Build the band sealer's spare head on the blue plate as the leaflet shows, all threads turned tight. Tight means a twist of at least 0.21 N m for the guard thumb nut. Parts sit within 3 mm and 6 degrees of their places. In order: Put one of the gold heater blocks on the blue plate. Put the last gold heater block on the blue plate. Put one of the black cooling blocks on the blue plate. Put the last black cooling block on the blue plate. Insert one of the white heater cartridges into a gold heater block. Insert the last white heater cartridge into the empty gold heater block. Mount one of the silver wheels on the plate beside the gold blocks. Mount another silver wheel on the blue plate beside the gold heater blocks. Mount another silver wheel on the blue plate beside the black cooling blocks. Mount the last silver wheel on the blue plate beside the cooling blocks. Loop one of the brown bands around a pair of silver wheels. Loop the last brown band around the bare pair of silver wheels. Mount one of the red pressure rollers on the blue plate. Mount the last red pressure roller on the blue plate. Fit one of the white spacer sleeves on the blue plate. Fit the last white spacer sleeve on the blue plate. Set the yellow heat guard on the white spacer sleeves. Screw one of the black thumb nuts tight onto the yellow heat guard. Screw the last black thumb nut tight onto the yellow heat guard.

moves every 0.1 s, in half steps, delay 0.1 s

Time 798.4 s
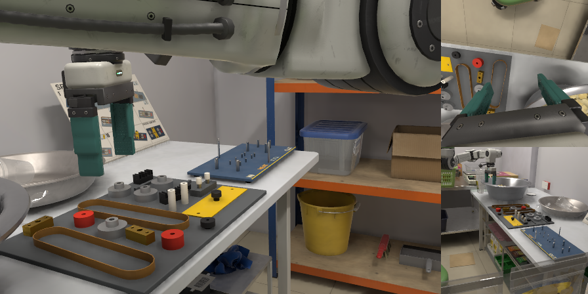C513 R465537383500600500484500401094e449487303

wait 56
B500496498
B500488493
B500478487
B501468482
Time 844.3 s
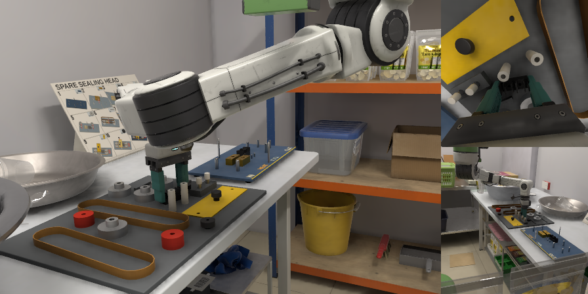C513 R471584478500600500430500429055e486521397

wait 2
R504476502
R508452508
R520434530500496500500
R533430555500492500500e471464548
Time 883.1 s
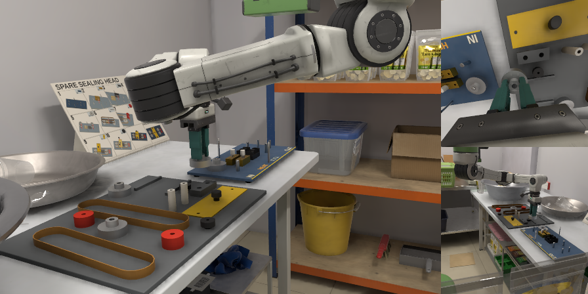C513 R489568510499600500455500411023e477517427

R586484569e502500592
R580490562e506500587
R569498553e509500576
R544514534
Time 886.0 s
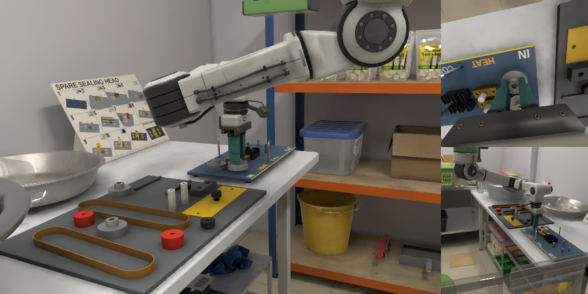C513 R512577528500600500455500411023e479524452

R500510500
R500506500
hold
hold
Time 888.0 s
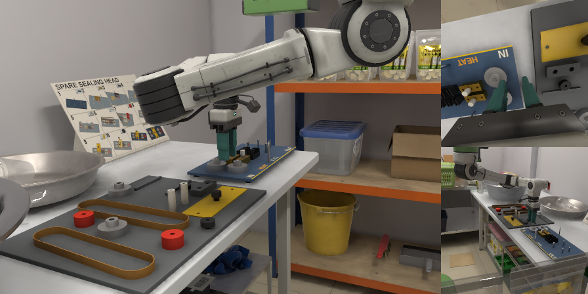C513 R503571515500600501455500411033e477521440

R429488396498500499500e506480377
R429490396e517484383
R428494398e526492387
R428494398e532490394
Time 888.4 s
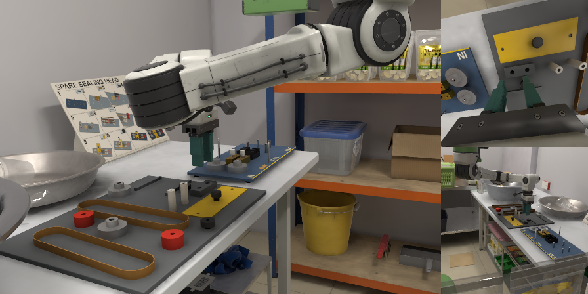C513 R488569493500600500455500411037e479518414

R428494398e537484398
R429494396e541482404
R426496397
R426496397
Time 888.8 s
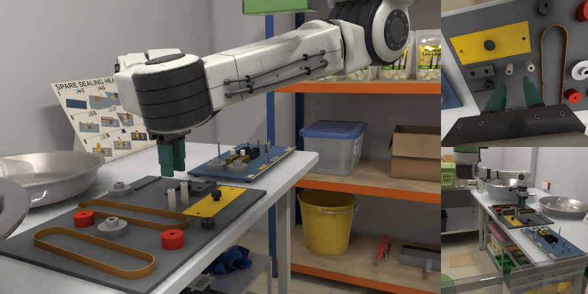C513 R472568470500600500455500411037e487515392

R428496398
R430498399e539486445
R432502404e535488454
R439504413e527492466
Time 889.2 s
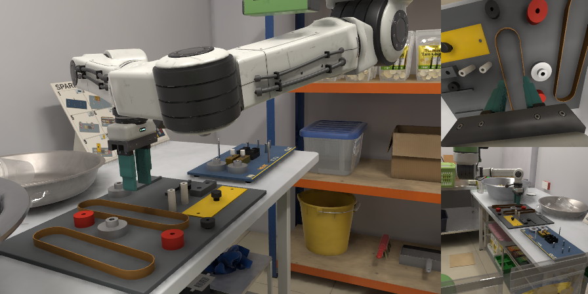C513 R457567448500600500455500411037e497513377

R456512436e517498481
R473516460e512504488
R488512482e507506494
R496504494e503502497
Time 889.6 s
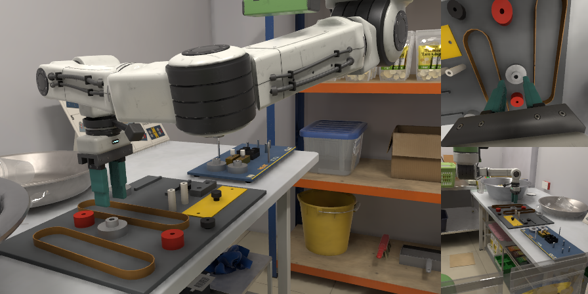C513 R448570435500600500455500411037e501513372

Re500498500
hold
hold
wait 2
R500512500
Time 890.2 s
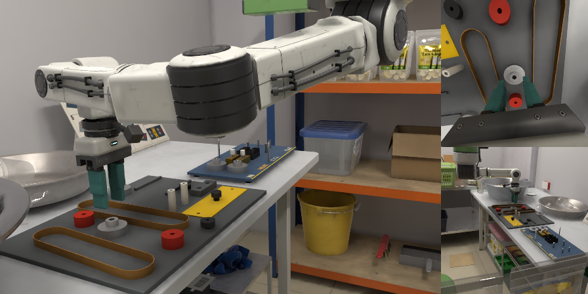C513 R448570435500600500455500411037e501513372

R500526500
R500534500
R500536500
R500532500
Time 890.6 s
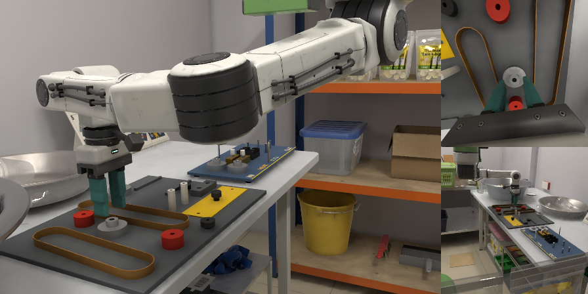C513 R448575435500600500455500411037e502516373

R502526501
R502514501
hold
hold
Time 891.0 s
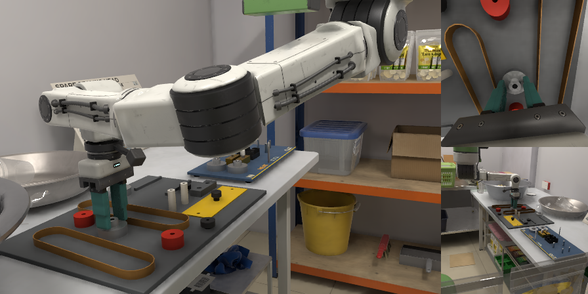C513 R448581435500600500455500411037e502519373

R500498500500500500477
hold
hold
hold
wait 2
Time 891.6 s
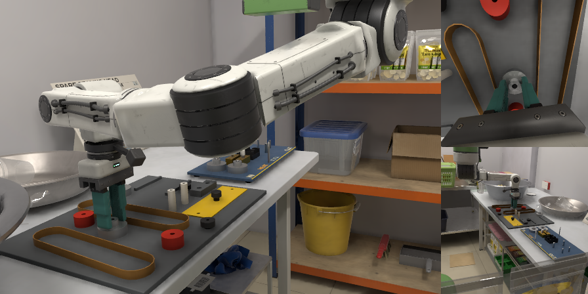C513 R448581435500600500455500411026e502519373

hold
hold
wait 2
R504476506
R507454518e488472503
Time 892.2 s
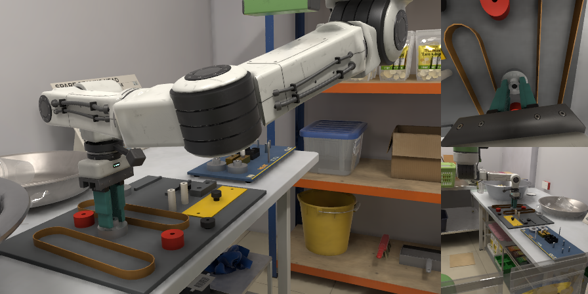C513 R448580435500600500455500411023e502519373

R523442549e480470511
R539446577e469476528
R550454597e460484544
R554466608e454490557
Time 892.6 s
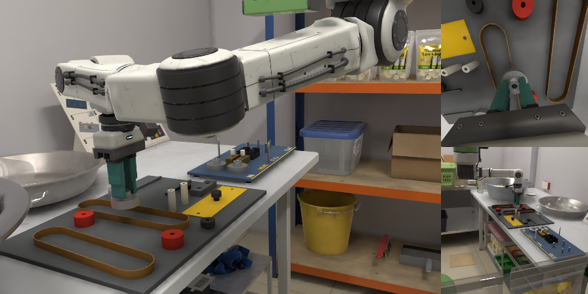C513 R454569448500600500455499411023e498513376

R556476613e452496567
R558482614e452500577
R558486614e453502585
R558488614e456498590
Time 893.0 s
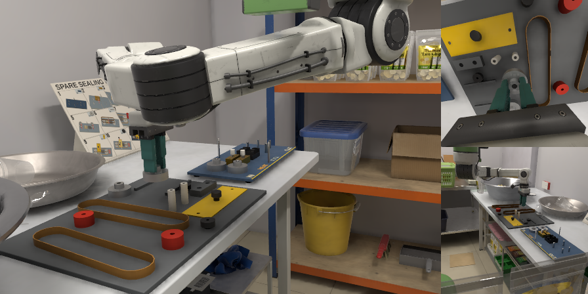C513 R466564472500600500455499411023e487512390

R556492613e460498600
R556492613e466500607
R558494614e472500612
R558496614e480498615
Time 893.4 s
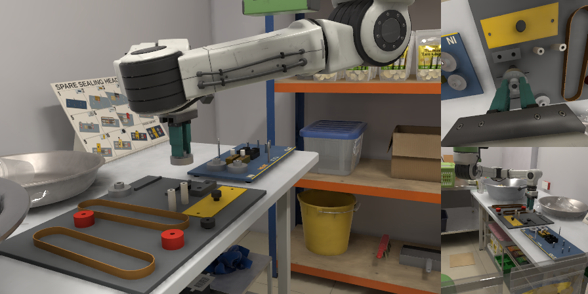C513 R478562497500600499455499411023e478512412

R558498614e488498616
R558498614e497500620
R558500614e505500617
R556500613e514496621
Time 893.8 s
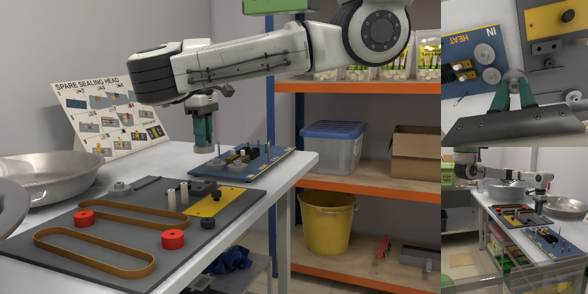C513 R491562522500600499455499411023e475511439

R556500613e522494618
R556502613e531494617
R558504614e540496615
R558504614e548494612
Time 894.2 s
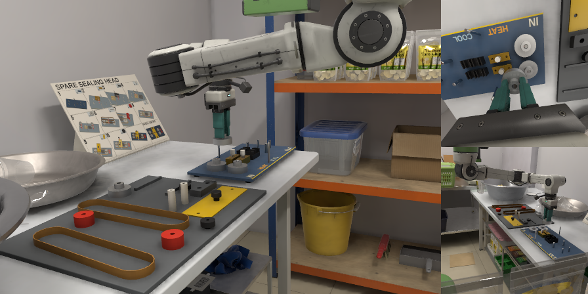C513 R503563547500600499455499411023e480510465

R556504613e558496609
R555506612e566494606
R554510608e572494598
R548512596e573496585
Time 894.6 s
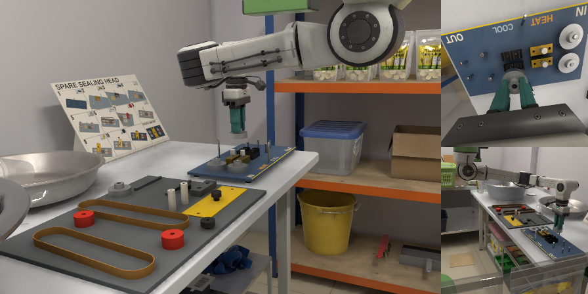C513 R515564572500600499455499411023e492509490

R531518565e553500555
R514526534
R501520513
hold
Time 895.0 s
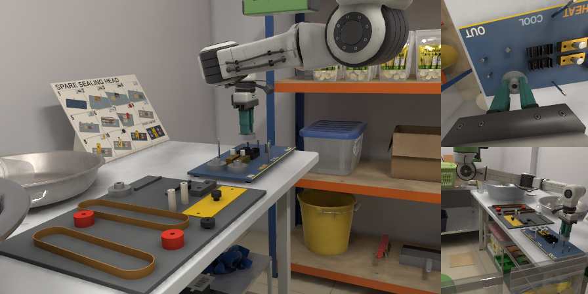C513 R521569584500600500455500410023e504509503

hold
R501498498
hold
hold
hold
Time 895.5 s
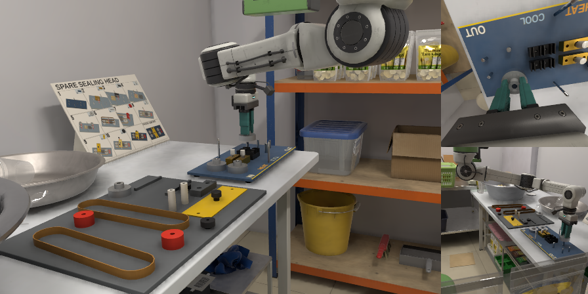C513 R521569584500600500455500411023e504510504

R500500500
R503502499
R503506499
R501508498
R501510498
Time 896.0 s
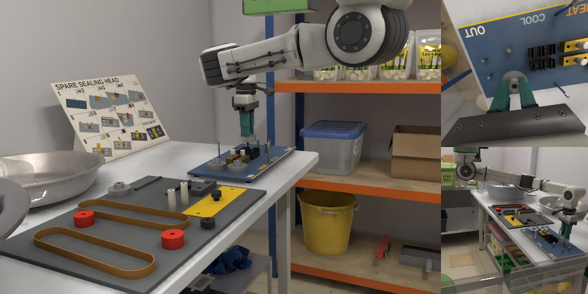C513 R522570584500600500455500411023e504510504

R500508500
R500508500
R500512500
R500510500
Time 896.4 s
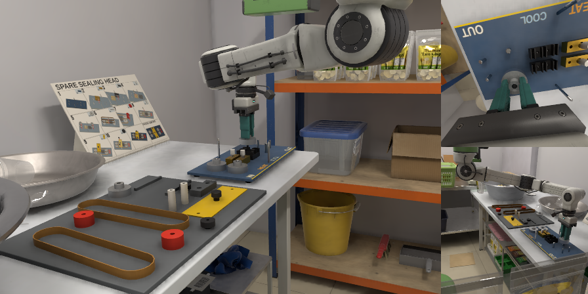C513 R522573584500600500455500411023e504512504

R500508500
R500508500
R500510500
R501510498
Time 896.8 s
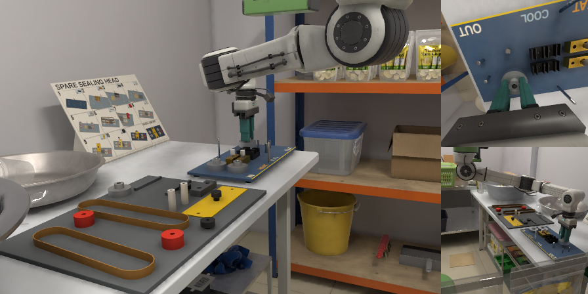C513 R522575584500600500455500411023e505513504

R501510498
R500510500
R500510500
R500508500
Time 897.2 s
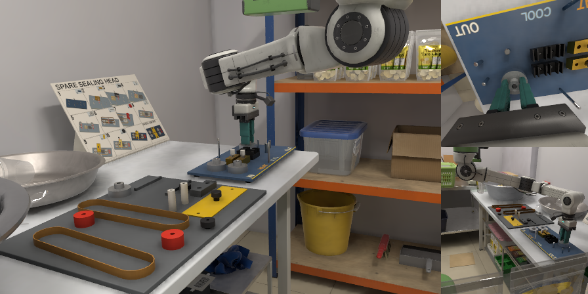C513 R522578584500600500455500411023e505514503

R500508500
R500506500
hold
hold
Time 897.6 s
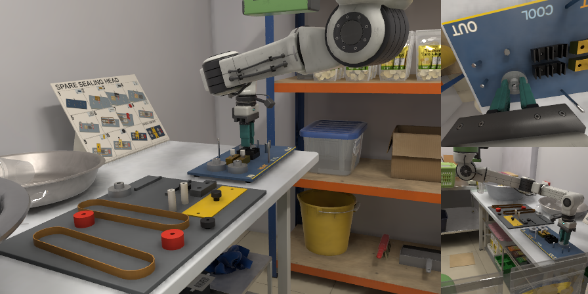C513 R522579584500600500455500411023e505515504

R500502500500500500510
R500500500500500500509
hold
hold
hold
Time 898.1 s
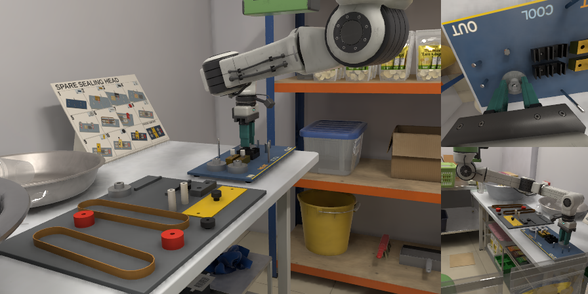C513 R522579584500600500455500411033e506516504

hold
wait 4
R499476497
R491452490
R469440465e458466467
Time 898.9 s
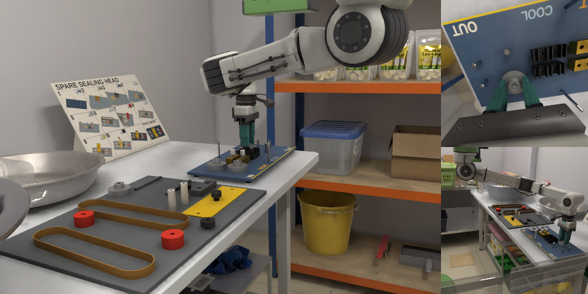C513 R521578584500600500455500411032e505515503

R446440442500500500504
R426452423
R420468412
R413480407e437496404
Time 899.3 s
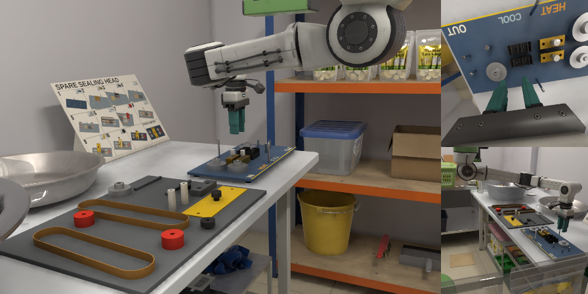C513 R511566573500600500455500411035e494509492

R413486407e444498400
R413492407e453500402
R413498407e461502403
R412500406e468502402
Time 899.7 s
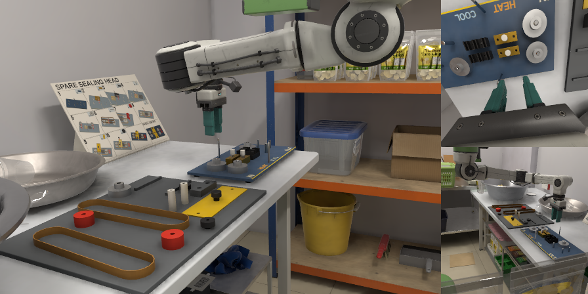C513 R493562552500600500455500411036e481509471

R413504407e475504400
R413506407e481500407
R413508407e487502408
R413508407e493506414
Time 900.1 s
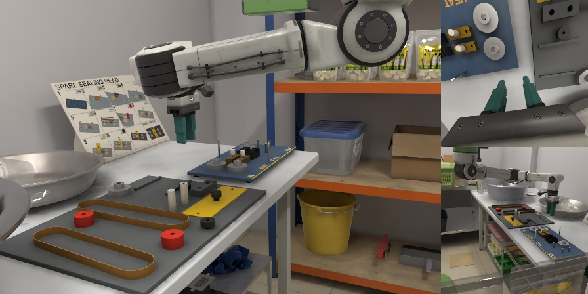C513 R474563532500600500455500411036e476510449

R413510407e497504420
R413510407e500500422
R414512410e504500430
R419512414e506502440
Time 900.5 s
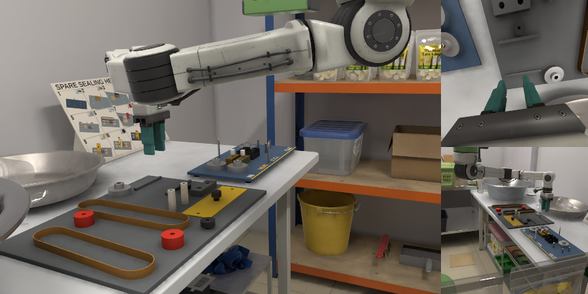C513 R455565511500600500455500411036e475510431

R427514421e507502448
R445518440
R464518463
R483512484
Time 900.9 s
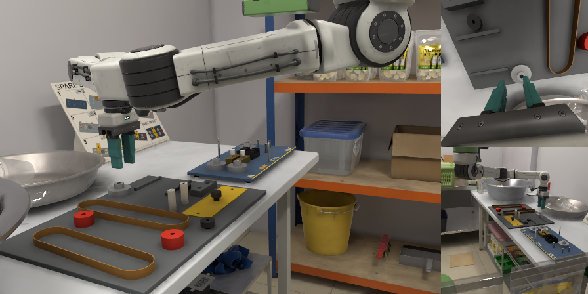C513 R440569494500600500455500411036e476511421

hold
hold
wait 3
R501498498
hold
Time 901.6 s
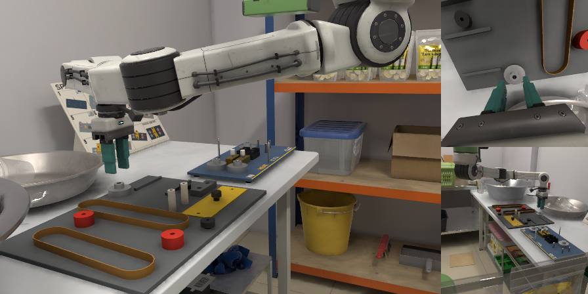C513 R437571492500600500455500411036e477512420

hold
hold
R500512500
R500526500
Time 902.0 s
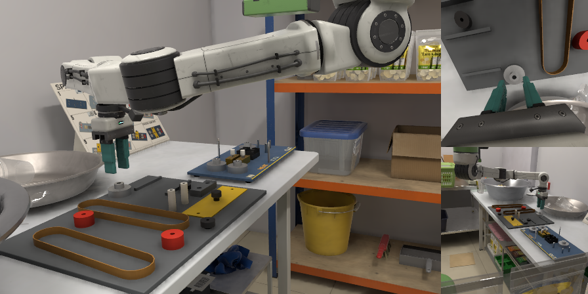C513 R437571492500600500455500411036e477512420

R502534501
R502536501
R500532500
R500524500
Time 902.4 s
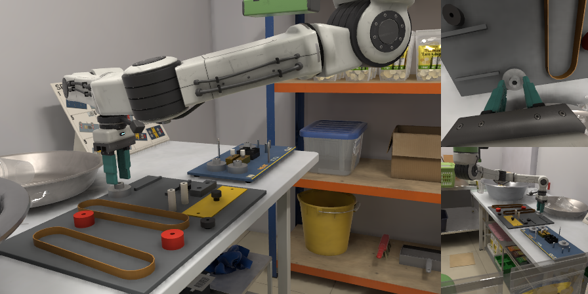C513 R438578492500600500455500411036e477516420

R501514498
hold
hold
R502498501500500500477
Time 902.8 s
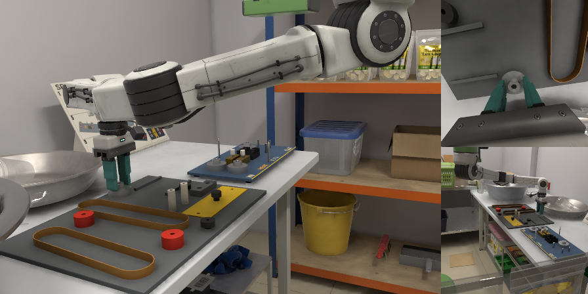C513 R437581492500600500455500411036e478518420

hold
hold
hold
hold
hold
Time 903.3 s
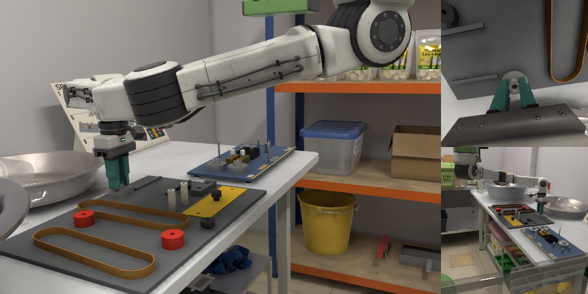C513 R438581492500600500455500411024e478518420

hold
R500500500
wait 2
R506480507e498484499
R517462516e495474502
R542458535
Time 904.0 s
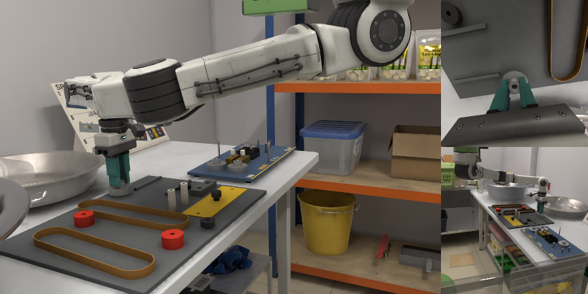C513 R438578493500600500455500411023e478517420

R566464554
R581468569
R590476575e495494543
R592482576e495494552
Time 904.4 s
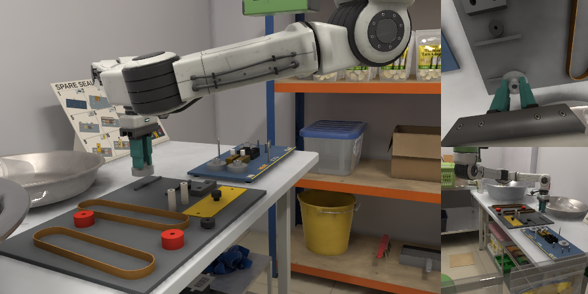C513 R453571506500600500455500411023e476514425

R592484576e497494559
R591486578
R591486578
R591488578
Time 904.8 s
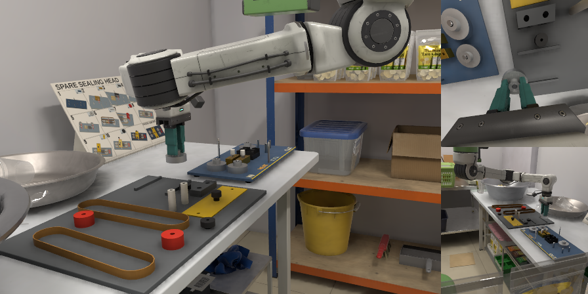C513 R473568522500600500455500411023e475513438

R592490576e510498578
R592490576e514492584
R591490578e520494587
R591492578e527500590
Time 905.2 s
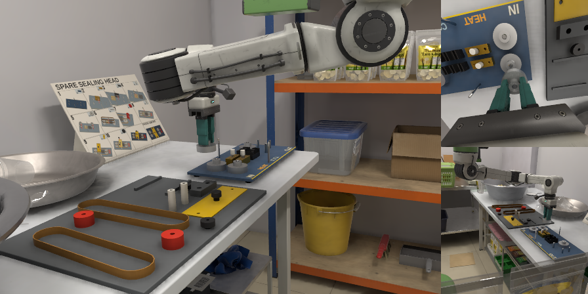C513 R492566539500600499455499411023e477513456

R592492576e532500588
R592494576e538494590
R591496578e544492590
R591498578e551494589
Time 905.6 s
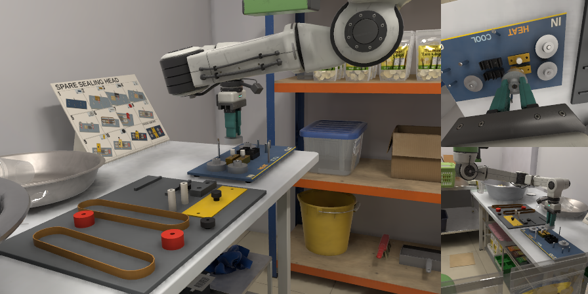C513 R512565556500600499455499411023e484512476

R592500576e557496585
R587502572e562498580
R576506562e558500568
R550518541e539506541
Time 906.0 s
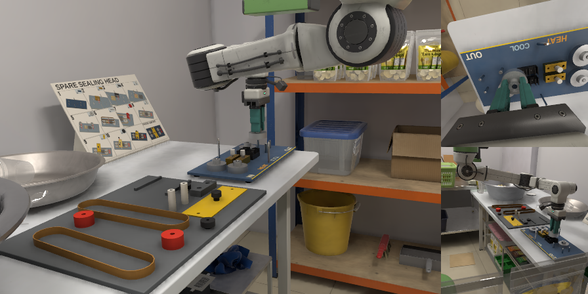C513 R531565573500600499455499411023e497511496

R524526521
R508518508
hold
hold
